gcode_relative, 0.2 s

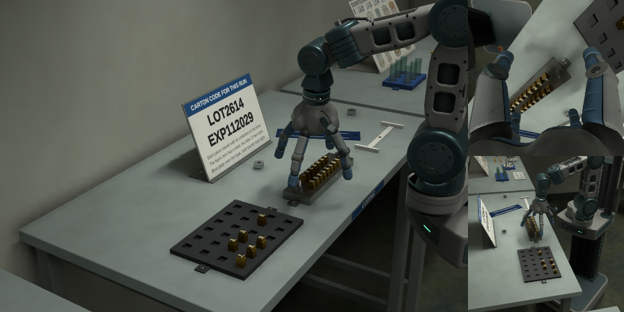R 399 -66 992, 0 -11 -99, 77 -63 7, 157, tips 0 -89 159, 97 0 156, 0 88 160, -96 0 156. Base. Camera 706 1186 1604, -9 -90 -42, -99 11 -3

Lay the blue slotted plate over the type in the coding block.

G91 G1 X0.0 Y0.0 Z0.0 A0.0 B0.0 C0.0 S160.4
